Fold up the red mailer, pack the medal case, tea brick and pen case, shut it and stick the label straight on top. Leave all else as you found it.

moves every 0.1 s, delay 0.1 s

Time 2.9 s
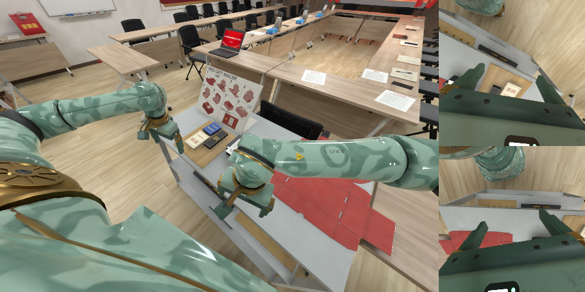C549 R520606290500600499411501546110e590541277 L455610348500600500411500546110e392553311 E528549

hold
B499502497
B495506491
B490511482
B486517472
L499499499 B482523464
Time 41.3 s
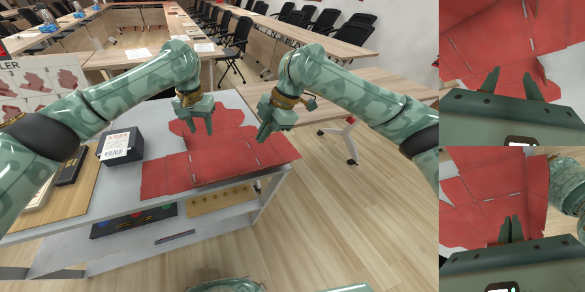C548 R540584328483598495530500404003e612547298 L491584342512599503408510539050e427545297 E492548

R540498445503500487500 L509507479503528502500
R538509451502500488500 L509511480503528502511
R534526461501500490500 L508514482503528502500
R525544476501501493500 L505518486502528502512e503522497
R515556492 L504521490502529502500
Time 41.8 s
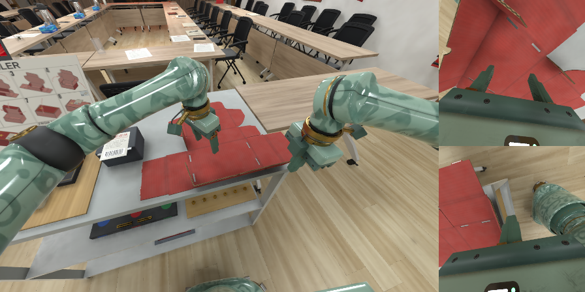C548 R558593307500600500529500404000e626546284 L495590332510599503439504579085e428552296 E492548

R507548501 L503524493503527501509
R503525502 L502525495503524501500
L500526496502517501500
L500527497501509500500
L501524497
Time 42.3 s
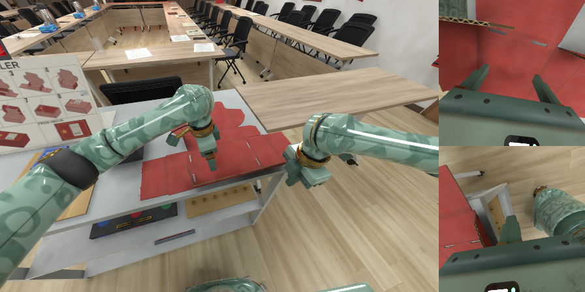C548 R560605307501600500529500404000e627552281 L496603329510599503472500596094e429564292 E492548

L501519498
R500500499 L500511498
L500507499
hold
hold
hold
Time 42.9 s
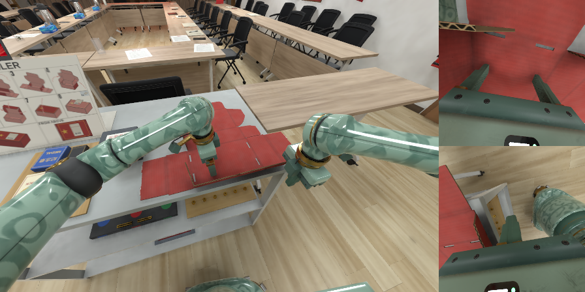C548 R560605307501600500529500404000e627552282 L497607329510599503472500596094e429567291 E492548

hold
R499500501
R499500502
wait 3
L500507499
L500509499
hold
L500510499
hold
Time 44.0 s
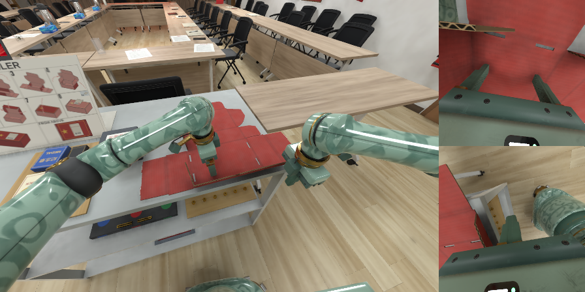C548 R559605307501600500529500404000e627552282 L497607329510599503472500596094e429567292 E492548

hold
R494500521500499500500 L500511499
R490499541500498501500
R492499546
R496499540
R493500536e482508516
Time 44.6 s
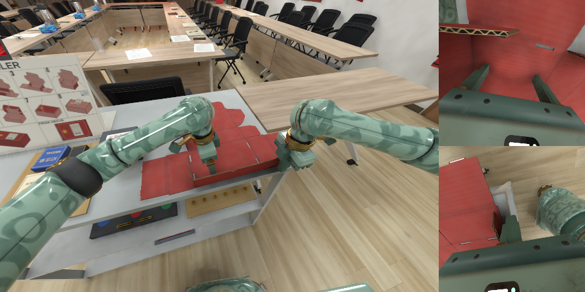C548 R556605323500600499530499405000e620554289 L497607330510599503472500596094e429567292 E492548

R485500533
R476500528
R470499521
R465500511
R463500501
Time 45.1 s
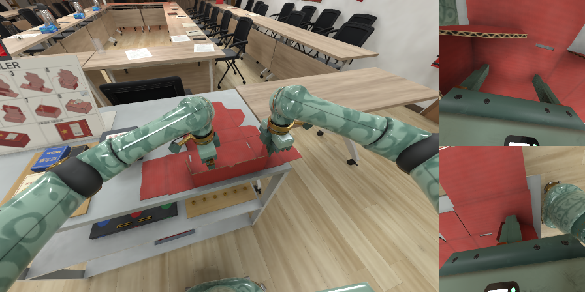C548 R544605336500600500530499405000e606557300 L497607329510599503472500596094e429567292 E492548

R465500490
R469500482
R477500477
R485501476
R493501484
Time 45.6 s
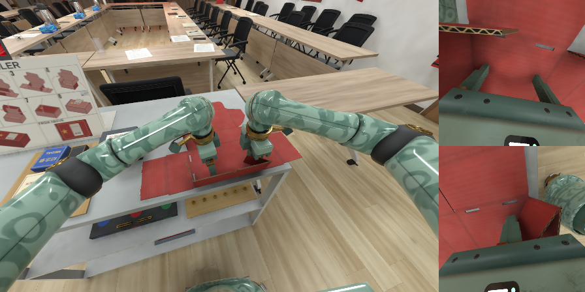C548 R530605327501600501530501405000e599556305 L497607329510599503472500596094e429567292 E492548

hold
hold
R500500501
hold
hold
R505494512499500501500
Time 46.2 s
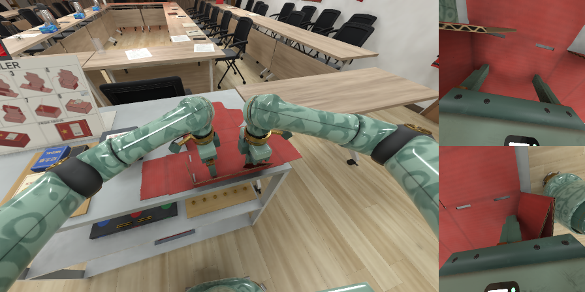C548 R530605325500600500530500405000e599556305 L497607329510599503472500596094e429567292 E492548

R511485523
R518474526
R520465521500501500500
R517460518500507500500
R512461517499513500500
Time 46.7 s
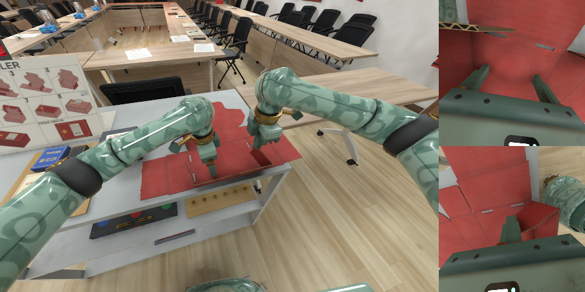C548 R538591336499600500527500404000e602547305 L496607329510599503472500596094e429567292 E492548

R506472520499521500500
R502485525499527500510
R500497528498529501500e488495506
R499502530498530501516e486499507
R498505530499530501500
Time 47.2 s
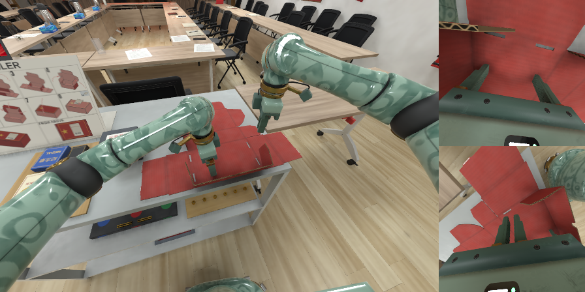C548 R539583347498600498486497401024e599540307 L497607330510599503472500596094e429567292 E492548

R498506530499530501517
R498507530499530501500
R497508529499530501516
R497511528499530501500
R498515527499530501517
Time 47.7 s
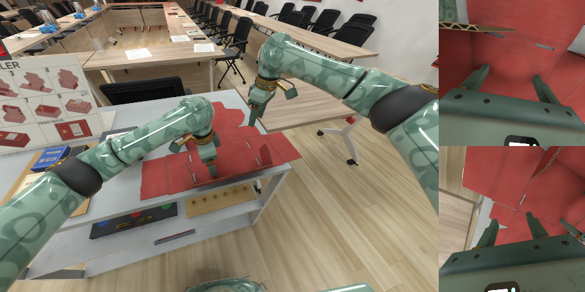C548 R538587363496600497433495426059e588539311 L497607329510599503472500596094e429567292 E492548

R498520523499530500500
R498524520499529500509
R498528515500526501500
R498530511500522501500
R498531507500513500500
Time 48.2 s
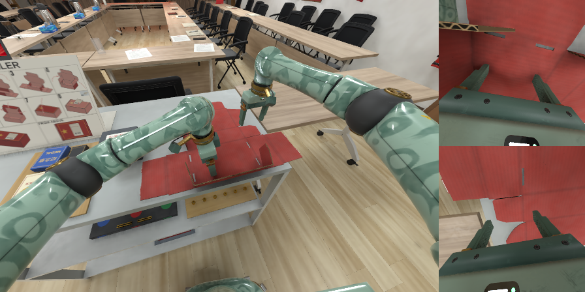C548 R537599372494600498406493466085e581543313 L497607329510599503472500596094e429567292 E492548

R498530505
R499524503
R499517502
R500509502
hold
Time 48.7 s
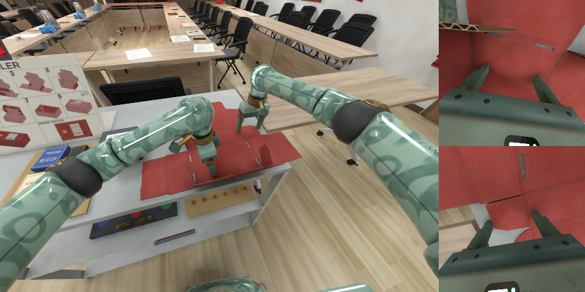C548 R537608374495600499405494470085e577548314 L497607330510599503472500596094e429567292 E492548

hold
R500506501
R499503499500500502500
R497500498500501502500
hold
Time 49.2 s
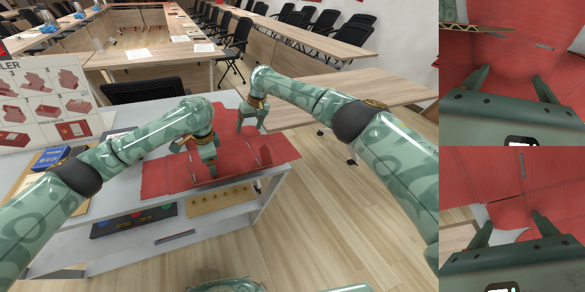C548 R536608373495600499404495471085e578548313 L497607329510599503472500596094e429567291 E492548

hold
R498501499
hold
R498502499
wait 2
R497499499
R497493499
R495487499499500502500
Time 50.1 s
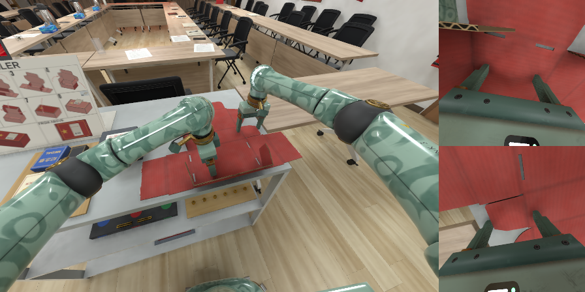C548 R536607373495600499404495471086e578547313 L496607329510599503472500596094e429567292 E492548

R494484498498500504500
R493482498497500508500
R492480497496500513500
R491479497495499517500
R490480497494499518500
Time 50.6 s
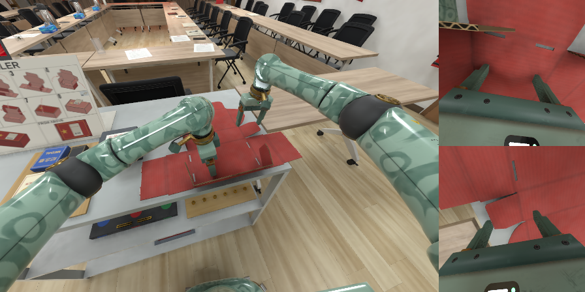C548 R534598373482598495406482472086e581545313 L496607329510599503472500596094e429567292 E492548

R490485497495500514500
hold
R496500499499500503500
hold
hold
R493498498498499506484
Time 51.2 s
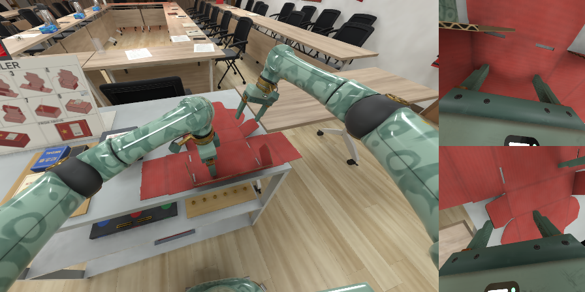C548 R532593372468594491410467473086e582544313 L496607329510599503472500596094e429567292 E492548

R489494496497499510474
R482495493496499510500
R478499492496499507490
R473504491497500505500
R471511491498500503490
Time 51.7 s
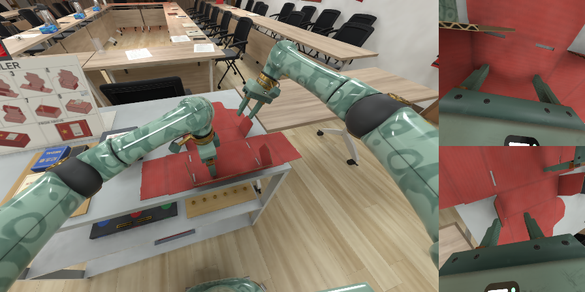C548 R527588371458590488414457473050e581544313 L496607330510599503472500596094e429567292 E492548

R472520491500500498500
R476526492501500493496
R476523493503500490500
R480524494504500488500
R484525496504500487500
